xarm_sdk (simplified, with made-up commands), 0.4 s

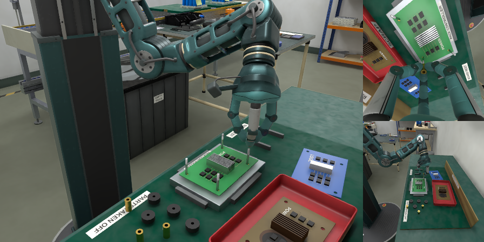R 456 183 105, 0 0 -100, -72 69 0, 7, tips 0 -11 152, 10 6 152, -11 6 152. Base. Camera 842 -242 428, -75 49 -46, 55 84 0
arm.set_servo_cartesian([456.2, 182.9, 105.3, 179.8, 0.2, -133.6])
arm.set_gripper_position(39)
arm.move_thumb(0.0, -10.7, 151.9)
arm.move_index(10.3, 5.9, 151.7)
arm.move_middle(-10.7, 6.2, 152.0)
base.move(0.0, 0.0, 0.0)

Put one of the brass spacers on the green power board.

arm.set_servo_cartesian([456.5, 181.3, 102.2, 179.8, 0.2, -133.5])
arm.set_gripper_position(0)
arm.move_thumb(0.0, -2.5, 148.0)
arm.move_index(0.3, 1.9, 146.3)
arm.move_middle(0.1, 0.3, 146.1)
base.move(-0.2, 0.0, 0.0)
